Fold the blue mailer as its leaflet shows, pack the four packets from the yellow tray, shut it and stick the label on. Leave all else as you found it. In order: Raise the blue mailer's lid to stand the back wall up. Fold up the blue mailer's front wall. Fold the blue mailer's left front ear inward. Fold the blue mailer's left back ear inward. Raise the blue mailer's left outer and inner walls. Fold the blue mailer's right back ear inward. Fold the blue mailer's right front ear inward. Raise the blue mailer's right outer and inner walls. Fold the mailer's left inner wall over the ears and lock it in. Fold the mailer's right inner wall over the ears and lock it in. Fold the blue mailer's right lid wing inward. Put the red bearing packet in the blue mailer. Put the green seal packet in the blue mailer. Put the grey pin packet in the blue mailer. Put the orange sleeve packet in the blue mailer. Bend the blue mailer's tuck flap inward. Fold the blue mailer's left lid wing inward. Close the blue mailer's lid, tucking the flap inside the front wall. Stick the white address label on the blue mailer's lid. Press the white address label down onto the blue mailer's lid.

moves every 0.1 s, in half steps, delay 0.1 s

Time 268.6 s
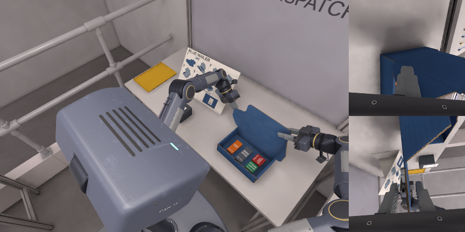C553 R604691361446553565422498437030e592634262 L570717411545571445544429445000e495644390

R499498496500500500494
hold
hold
R499498499
hold
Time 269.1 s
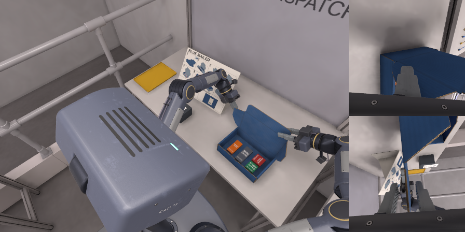C553 R604691361446553565422498437026e592634262 L570717411545571445544429445000e495644390

R499498499500500500494
hold
R499498499500500500494
hold
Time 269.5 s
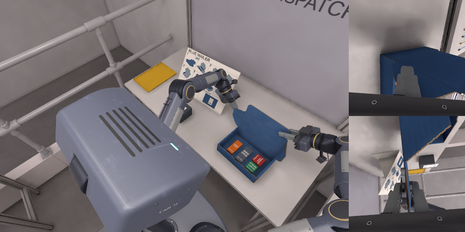C553 R604691361446553565422498437018e592634262 L570717411545571445544429445000e495644390

R497498497500500500496
hold
R499498499500500500497
hold
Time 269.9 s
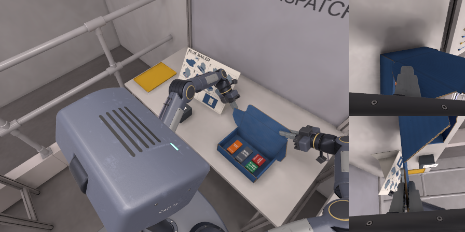C553 R604691361446553565422498437002e592634262 L570717411545571445544429445000e495644390

hold
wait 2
R493500493517500480500
R487500487533500460500e499476438
R480502483542500451500
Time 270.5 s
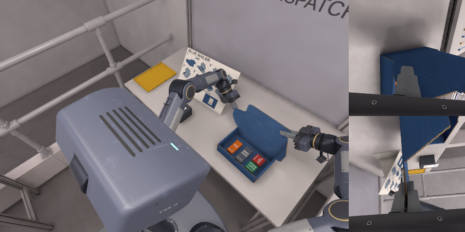C553 R604691361446553565422499437002e592633261 L571717411545571445544429445000e495644390

R483504483542500451500
R484506485543500450500
R484508488543500450500
R484510488543500450500
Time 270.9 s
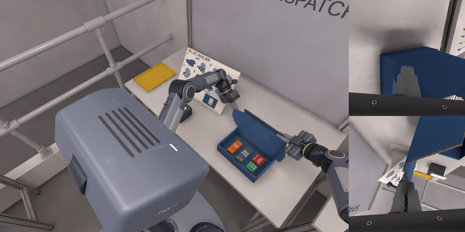C553 R600691358466547581431547444002e592630245 L570717411545571445544429445000e495644390

R484512488543500450500
R487512490542498451500
R490512493542498451500
R493514496542498451500
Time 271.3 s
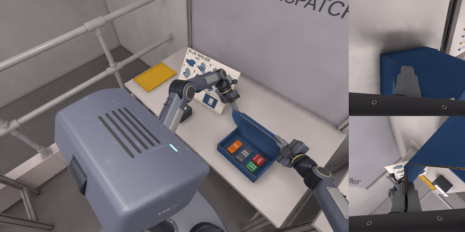C553 R597693355481532593455581463002e598645229 L570717411545571445544429445000e495644390

R496514496542498451500
R499514499542498451500
R499514499542498451500
R499514499542498451500
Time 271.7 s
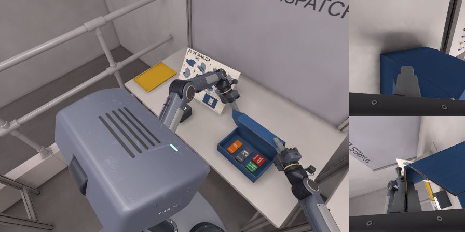C553 R596696355488509599488599489002e602679219 L570717411545571445544429445000e495644390

R500512500538498456500
R500508500524498470500
R500504500510500487500
hold
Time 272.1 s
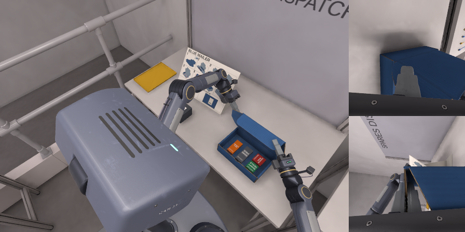C553 R597698355487489599516598513002e596706219 L571717411545571445544429445000e495644390

hold
L481500485500498500500
L463500469
L453500460500498500500
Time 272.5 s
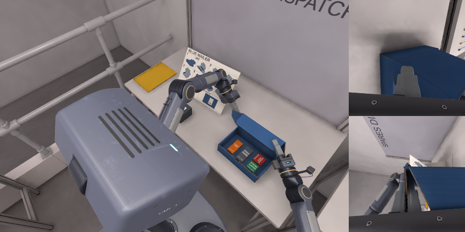C553 R597698355486488598518597514002e596706219 L570717410545571445545429445000e494643390

L458502457
R500500500501502499500 L471506452
L482506444
L499504441
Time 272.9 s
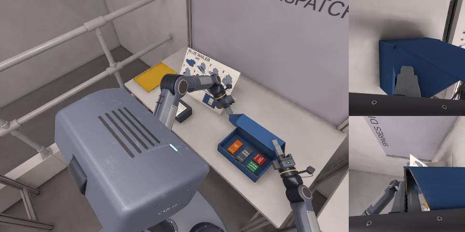C553 R596698355485488598518597514002e596706219 L562718402546571446545429446000e487633388

L510502440
L526500447
L533500454
L526498470
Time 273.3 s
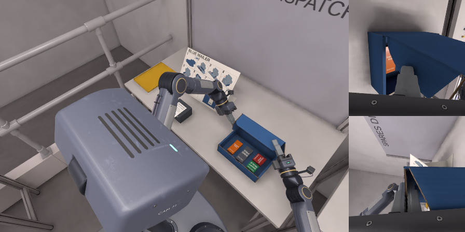C553 R596698355485488598518597515002e596707219 L563718391546571446545429446000e487629385

hold
L503498494
R497500500 L499498499
L482498519
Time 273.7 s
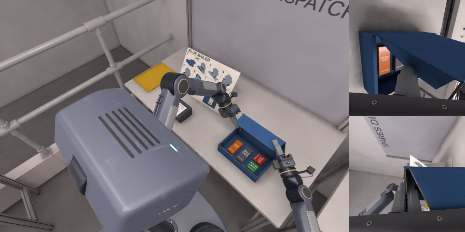C553 R597698355486488598518597515002e596707219 L567718388545571446546429446000e489629384

L465498544e490508510
L464498566
L473496565
L484498545
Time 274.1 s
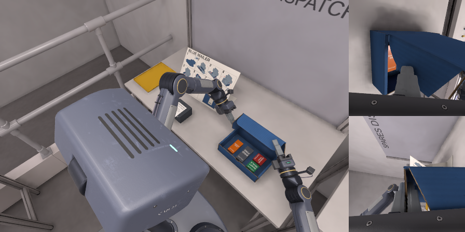C553 R597698355487488598518597515002e595708219 L562718395545571445545429446000e487630386

L492498517
hold
L499498499
R499498501499498501500 L500496500499496501540
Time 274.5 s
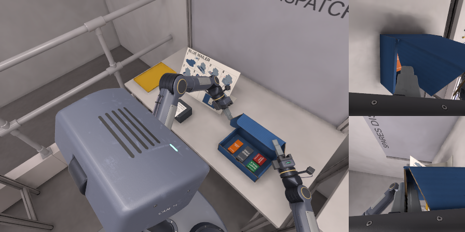C553 R597698355487488598518597515002e595708219 L560718401545571445545429446000e486632388

R503494506488498516500 L501490504489482514540
R507490507474498533500 L506484508479464527540
R509488508467496540500 L507482510472456534540
R510488510465496542500 L504482510469454534540
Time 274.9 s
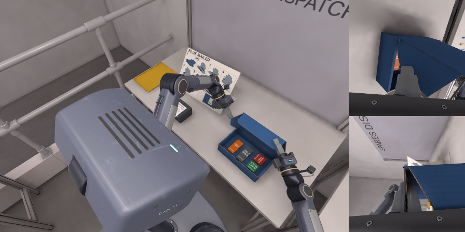C553 R598698355488492599511599509002e599698219 L560717402545571446554430453000e488632387

R510488510465496542500 L503484511469454534540
R509490508467498540500 L500484511471454536500
R509490508465498542500 L502484507472456534500
R509490508468500539532 L503488500475462529500
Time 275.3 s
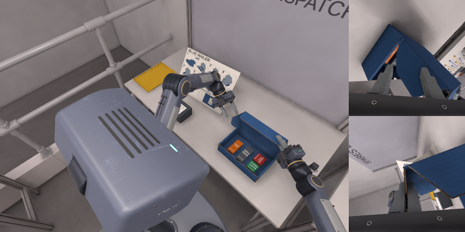C553 R600695357486513598481597484002e603668224 L561714404545571446580441490048e490631385

R506492506478500526500 L517492483482472521500
R503494494 L526494470489482511500
R505486455499500501500e488484463 L521496473494492506500
R513474415499500501497e476472430
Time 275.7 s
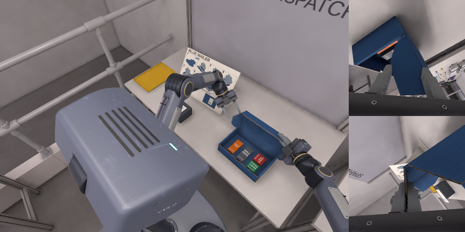C553 R602694359481528594460585467004e601650231 L565712402545571446589459520052e493630383

R514470399496496499494
R516478409494490494494
R520500439490476482500
R526520464487462468494
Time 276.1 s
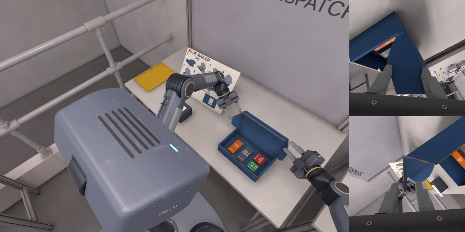C553 R605689341479530593462585463022e594642217 L565711400545571445589460521052e494630382

R527530481485452461500
R528536485484450459494
R528536485482450458500
R525538485482450458494
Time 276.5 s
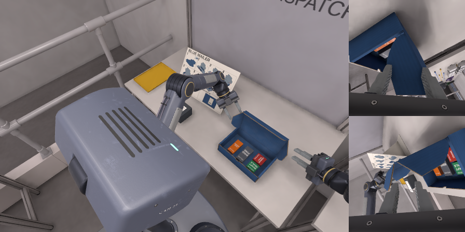C553 R611694335462547580496586448027e595639225 L566711401545571445589460521052e494630383

R518538487484454462494
R507542493487460465494
R482552505491472475494
R461558515494484486497
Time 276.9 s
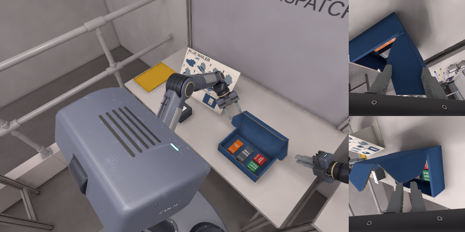C553 R615703333455566560536575445010e598641237 L566711401545571445589460521052e494630382

R466540512497494494494
hold
R496500499499500499495
R497498500500500500497e503508500
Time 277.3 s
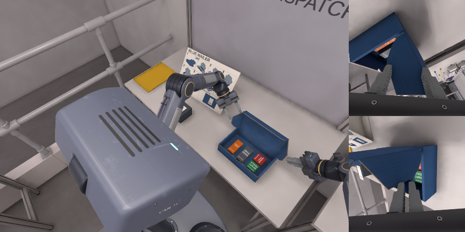C553 R610711335455571554545571446005e599642240 L565711401545571445589460521052e493630383

R497498500
R499498499500502500497
hold
R499498499500500500500
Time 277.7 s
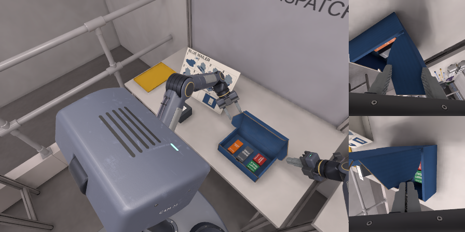C553 R610711335455571554545571446000e599643239 L566711401545571445589460521052e493630382

hold
hold
R497498500500500500497
hold
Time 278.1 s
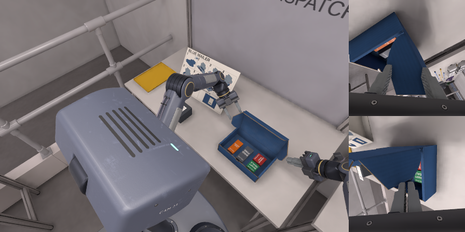C553 R610711335455571554545571445003e599643239 L566711401545571445589460521052e493630382

hold
hold
hold
R500494511 L510494498
R502490524 L520490497
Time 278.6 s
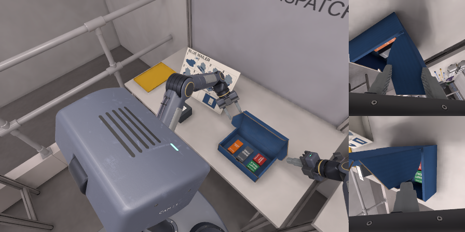C553 R610711335455571554545571445000e599643240 L566711401545571445589460521052e493630383

R499490530 L525490491
R493494527 L522494488
R483496523 L517496483
R476496522 L514500477
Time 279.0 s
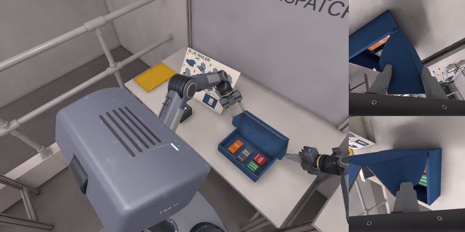C553 R610710340455571554545571445000e599643244 L570710400545571445589460521052e496631382

R472498523 L514500477
R475498523 L514500480
R483498514 L510500487
hold
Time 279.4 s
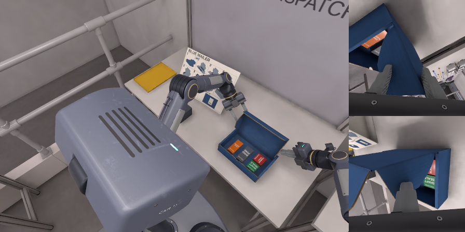C553 R606709345455571554545571445000e599642247 L573710396545571445589460521052e497630380

hold
hold
R486504492 L490494485504498496500
R476510482 L481490471508498491500
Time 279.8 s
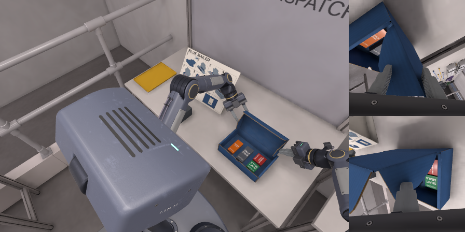C553 R605709346455571554545571445000e599642247 L574710395545571445589460521052e498630380

R469516475 L474494464510500487500
R469518475 L470502468511500486500
R469524475500498500500 L466510472511500486500
R470526476 L466514472512500484500
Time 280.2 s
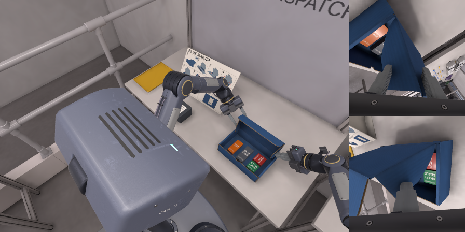C553 R600712342455571554545571445000e598641243 L569710389551570451585451519052e491622378

R471530478 L466518472514502486500
R473532479 L466520472514500486500
R476536479 L467524474512500484500
R479536482 L470526476512500484500e475500509
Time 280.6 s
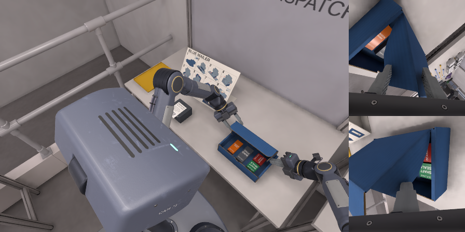C553 R595718338455571554546571446000e598641239 L564713385557569456580442514052e483617377

R480536486 L471530478512500484500
R481538488 L473532479514500486500
R483540489 L474534481513502487500
R486540489e511530494 L477532481513502487500
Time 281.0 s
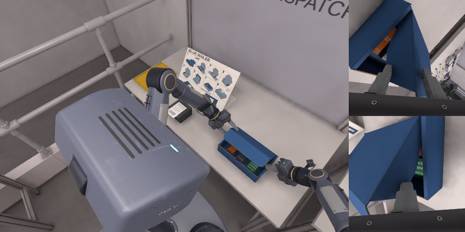C553 R590726334455571554545571446000e599644238 L557719379566565464572431508052e476618380

R493524493 L484520488507500490500
R496508496
L499500499
R497498500
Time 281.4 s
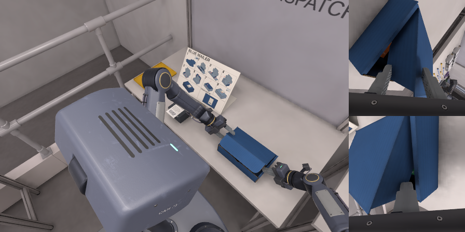C553 R589732333455571554546571446000e601648237 L554724377571563467567426504053e472621384

R499498499 L499500499501502501500
R507482484499500496500 L504504507513514501500
R519460466498498490500 L510508518525532502500
R509430462495498482500 L515510528535542504500
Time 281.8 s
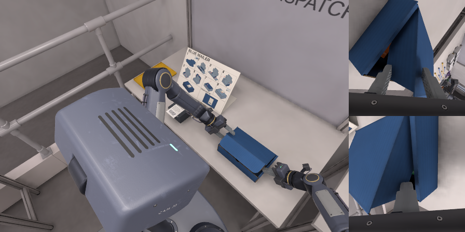C553 R589731332455571554546570445000e600647236 L555724377569564466568426499052e473621384

R488412469493500473500 L516510529538544504500
R469404481491502469500 L516508529537542502500
R462404485492502468500 L516508529538544504500
R451434502494502472500 L517508528538544504500
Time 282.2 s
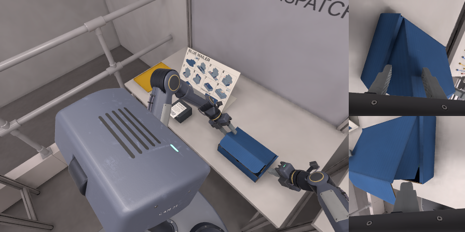C553 R588715325468580550557559442000e589626232 L558726383557574464563433461052e481621382

R438472524495502479500 L517506525538542504500
R423502545497502483500 L513506518527528504500
R415520556498502484500 L506502508513512501500
R409528562498502484500
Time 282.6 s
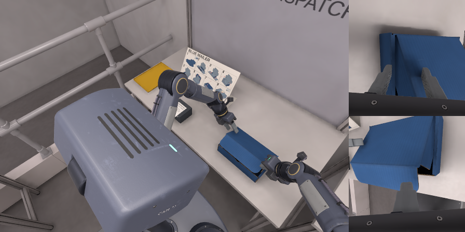C553 R577707330483586548565546440000e577612238 L562727388546583469549447431052e488622379

R409530562500502486500
R413528561500502486500e439476611
R415528556500502486500e421480613
R437518542501502490500
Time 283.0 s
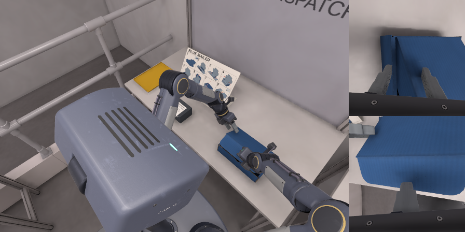C553 R561713341491588547568540438000e567607259 L562728389546583469548448430052e488622378

R466506520
hold
hold
hold
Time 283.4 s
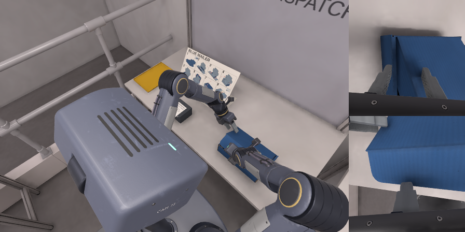C553 R551716348497588547570536438000e558604270 L562727389546583469548447430052e488622378

hold
R500518500 L499502496
R504536501499502499500 L497504494500502500500
R509544506
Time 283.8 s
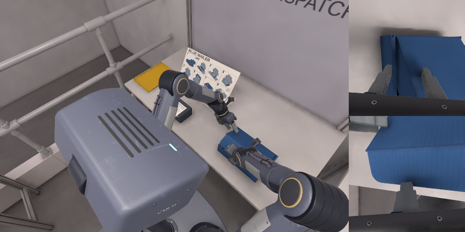C553 R551716348497588547569536438000e558605271 L562727389546583469548447430052e488622378

R514538511 L497504494
R519536515 L497506494
R523534519 L496508493
R529528522 L493510493
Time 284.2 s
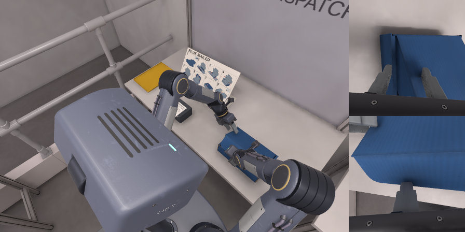C553 R553726350498588547569535437000e558609279 L561728388546583469548447430052e488622379

R530520524 L493512493
R520510517 L493510493
hold
hold
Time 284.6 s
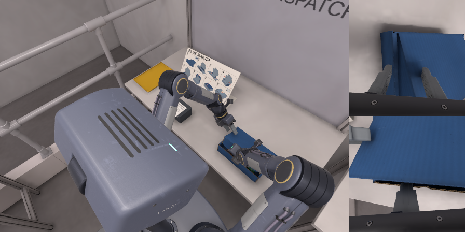C553 R558731354497589546569535437000e563614283 L561730387546583469548447430052e488623380

R503496500
R503498500 L499502496
R497512497 L496512493
R493522490 L493524490
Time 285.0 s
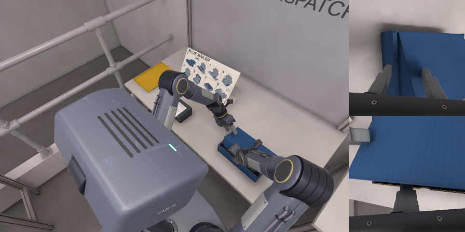C553 R558731354497589546569535437000e563614283 L560730387546583469548447430052e488623380

R490506473 L490526490
R492480456 L493522493
R508458443 L493524493
R526454436 L494528494
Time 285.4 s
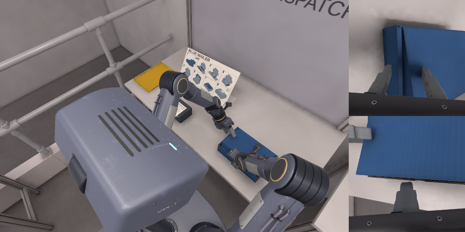C553 R557732350498588547569535437000e560612283 L559735386546583469548447430052e488625381

R543458444 L494532494
R549466455 L496530496
R532480475 L499518496
hold
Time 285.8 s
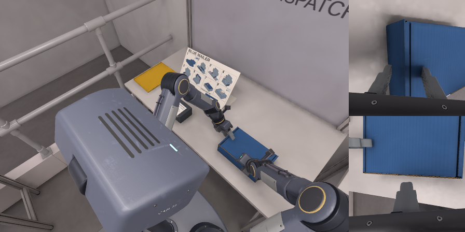C553 R564724339498588547569535437000e567608265 L558741385546583469548447430052e489629384

L499502499
R499500499
R506500497499500501500 L497496497
R533498498493500507500 L497466497
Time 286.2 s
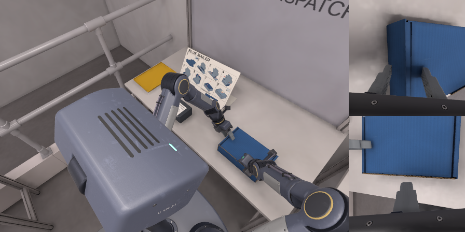C553 R566723338498588547569535437000e569609263 L558741385546583469548447430052e489629384

R565498499486500514500 L497432500504502501497
R586496497480500520500 L489420511511506503500
R595496497478500523500 L469434529523510502500
R596494499476500524500 L444458552535518504500
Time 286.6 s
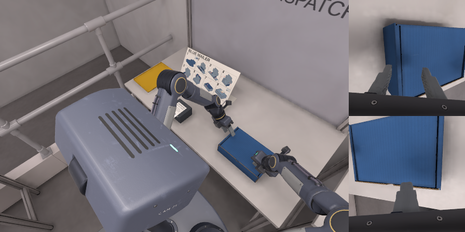C553 R580722338488592537565535433000e581618255 L556729387544585472546451426052e486621379

R596496499478500523500 L426480570548524505500
R591496499479500522500 L420494576554528505500
R586498500480500520500 L425498572555532503500
R562498499485500516500 L432498565555536503500
